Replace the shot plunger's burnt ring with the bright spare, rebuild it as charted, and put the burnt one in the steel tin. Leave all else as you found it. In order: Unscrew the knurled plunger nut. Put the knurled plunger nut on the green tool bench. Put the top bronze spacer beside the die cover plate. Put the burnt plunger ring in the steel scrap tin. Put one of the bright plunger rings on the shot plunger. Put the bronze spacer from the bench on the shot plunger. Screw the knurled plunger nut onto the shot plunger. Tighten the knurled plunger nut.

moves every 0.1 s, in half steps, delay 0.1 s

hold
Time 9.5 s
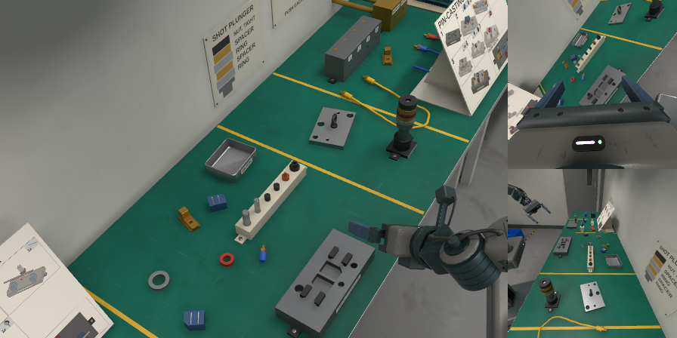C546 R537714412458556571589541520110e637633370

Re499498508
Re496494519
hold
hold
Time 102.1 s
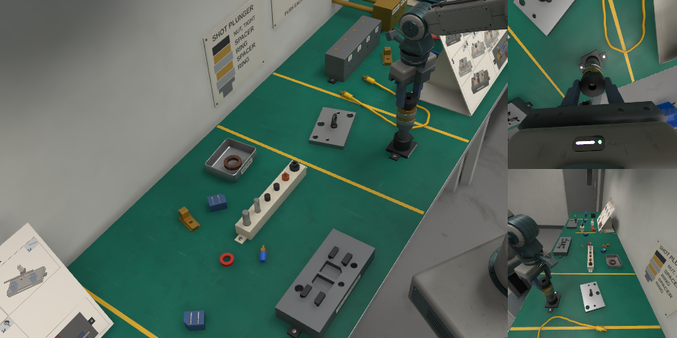C546 R576741533500600500583500556045e633650474

R500502500500548500500
R498502500500578500500
R498502500500602500500
R498502500500614500500
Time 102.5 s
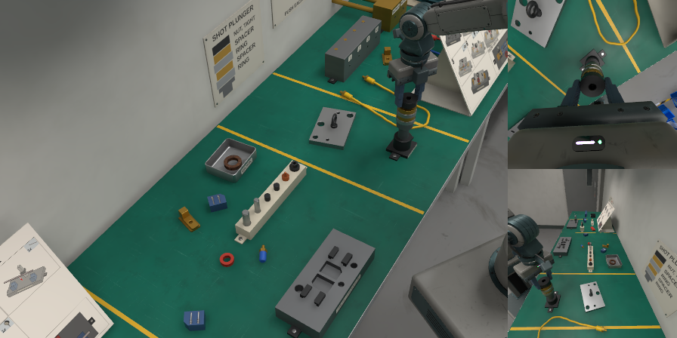C546 R576741533500600500600500508045e628647471

R498502502500616500500
R498502502500616500500
R498502502500616500500
R498502502500614500500
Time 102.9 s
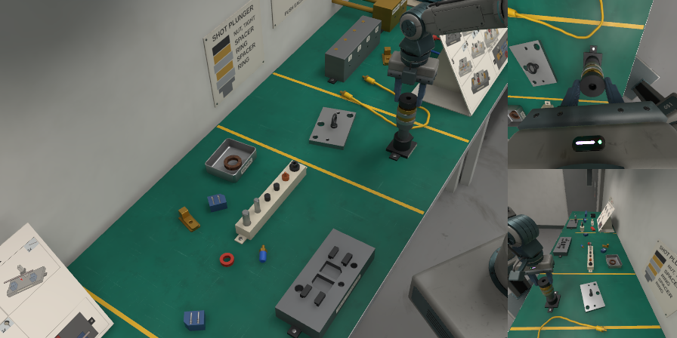C546 R577742533500600500580500439045e622645468

R498502502500614500500
R496502502500616500500
R496500502500616500500
R496500502500616500500
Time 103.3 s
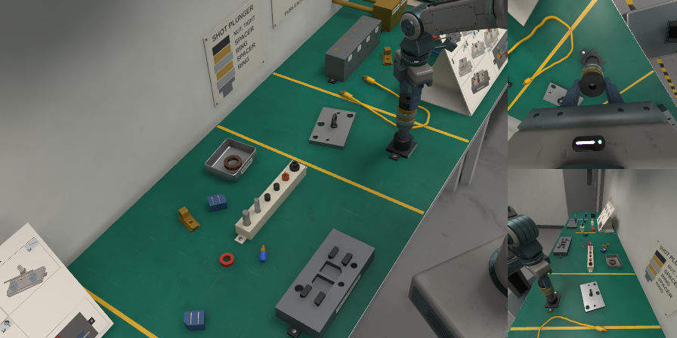C546 R577742533500600500509500400045e616643465

R496500502500616500500
R496500502500616500500
R496500504500616502500
R496500504500616502500
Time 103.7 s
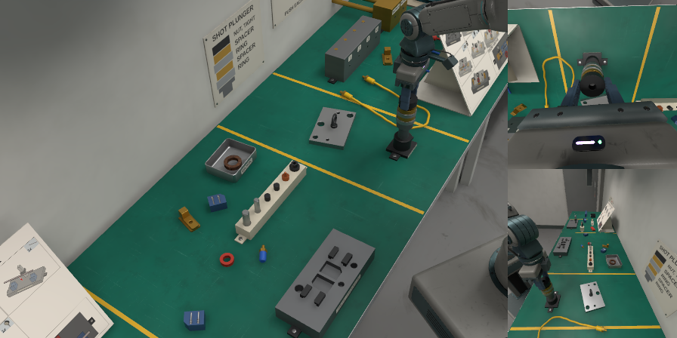C546 R577742533500600500425500434045e611642462

R496500504500616502500
R496500504500616502500
R496500504500614502500
R496500504500614502500e485502496
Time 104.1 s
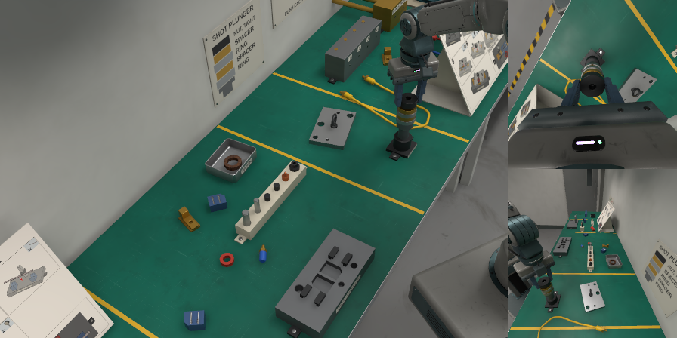C546 R577742533501600500401501511045e606642461

R496500504500616502500
R498500504500616502500
R498500504500616502500
R498500504500616502500
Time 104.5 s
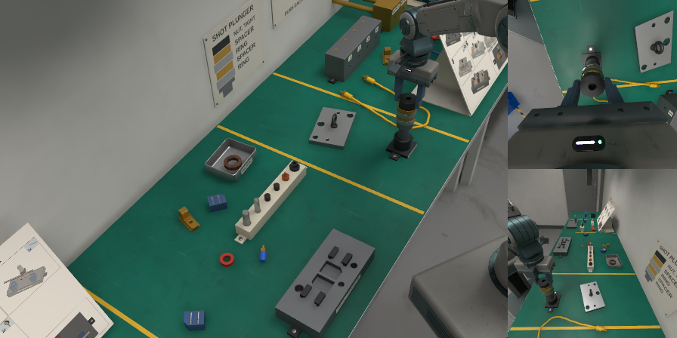C546 R576742533501600500433501575045e603642459

R498500504500616502500
R498500504500616502500
R498500504500616500500
R498500504500616500500
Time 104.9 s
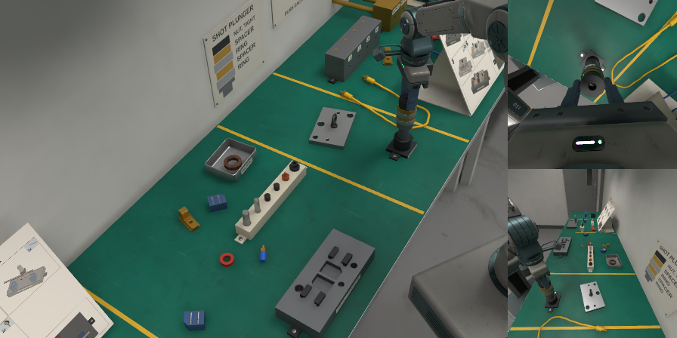C546 R576742533500600500521500598045e598642458

R498500502500616500500
R498500502500616500500
R498500502500610500500
R498500502498586500500
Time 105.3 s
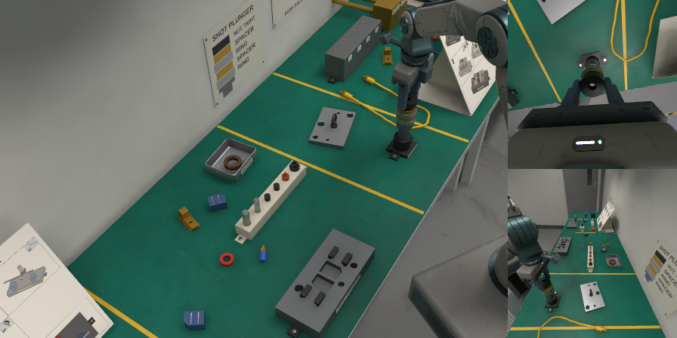C546 R577742533500600500581500559045e593643456

R498502502498562500500e467508496
R498504502498548502500e434518487
R498502502500538502500e422526483
R498502502500520502500
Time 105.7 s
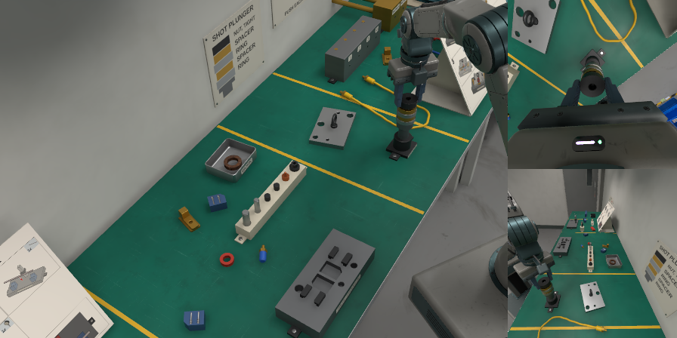C546 R577742533500600500598500518045e582646453

hold
hold
R498502502500478502513e488506499
R498502502500452502500
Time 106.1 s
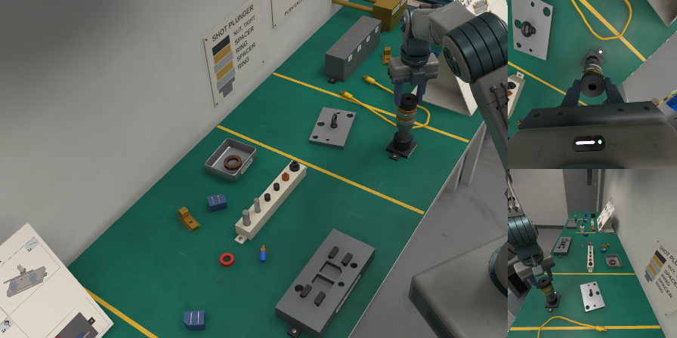C546 R577742533500600500599500517050e579647452

R498502502500420500500
R500500500502398500500
R500500500502386502500
R500500500500384502500
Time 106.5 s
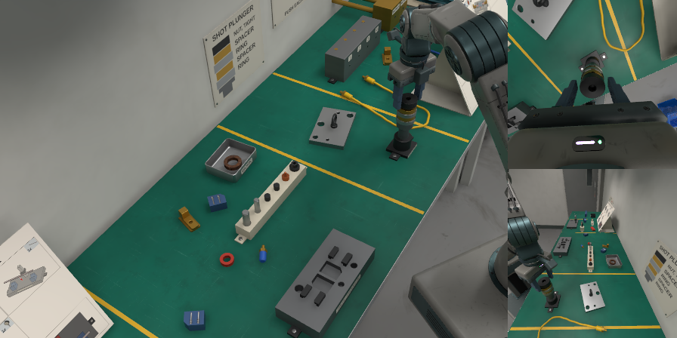C546 R576742533500600500566500575058e584645453

R502498500500384500500
R500498500502386500500
R500500498502386500500
R500500500500384500500
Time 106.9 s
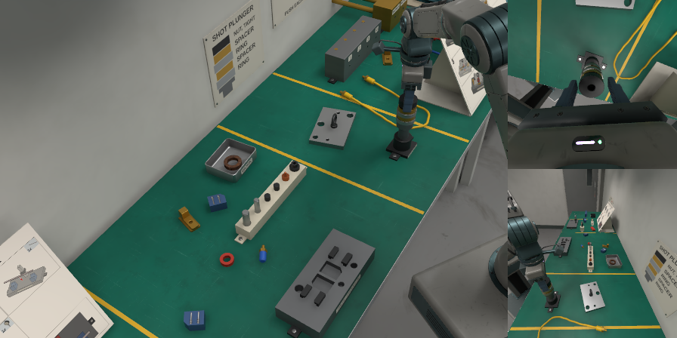C546 R576742533500600500499500600058e590643455

R500500500500384500500
R500498500500386500500
R500498500502386500500
R500498500502384500500
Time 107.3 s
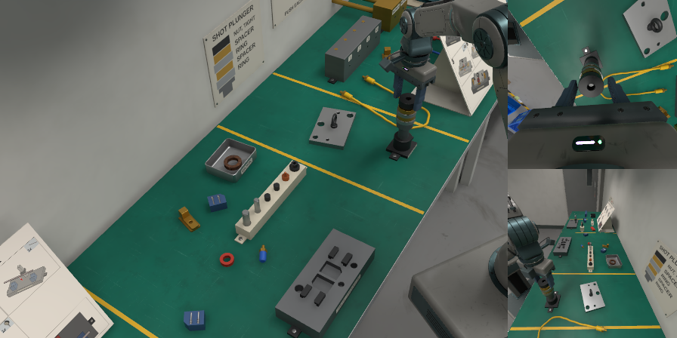C546 R576742533500600500425500567058e595642457

R500500500500384500500
R502500500500386500500
R500500500500386500500
R500500500502384500500
